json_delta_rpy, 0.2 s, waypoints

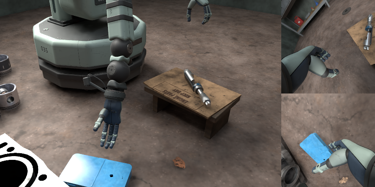R 497 -414 102, 38 -86 -34, -15 31 -94, 81, tips 18 -7 105, 18 88 105, 3 91 105, -11 91 102. L 460 173 306, -2 -10 -99, -97 -24 5, 47, tips 13 -9 104, 17 -69 105, 3 -69 105, -10 -69 103. Camera 970 -806 624, -54 66 -53, 77 64 0

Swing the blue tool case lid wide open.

{"right": {"position": {"x": -1.0, "y": -2.1, "z": -4.5}, "rotation": {"roll": 0.0, "pitch": 0.1, "yaw": -1.0}, "thumb": {"thumb_x": -6.0, "thumb_y": -4.0, "thumb_z": -1.0}, "index": {"index_x": 0.0, "index_y": 0.9, "index_z": -0.4}, "middle": {"middle_x": -0.1, "middle_y": -0.8, "middle_z": 0.1}, "ring": {"ring_x": -0.1, "ring_y": -0.2, "ring_z": -0.2}}, "left": {"rotation": {"roll": 0.0, "pitch": 0.0, "yaw": 0.1}, "thumb": {"thumb_x": 0.1, "thumb_y": -0.2, "thumb_z": 0.0}, "index": {"index_x": 0.0, "index_y": -0.1, "index_z": 0.0}, "middle": {"middle_x": 0.2, "middle_y": -0.7, "middle_z": -0.1}, "ring": {"ring_x": 0.0, "ring_y": -0.2, "ring_z": 0.0}}}
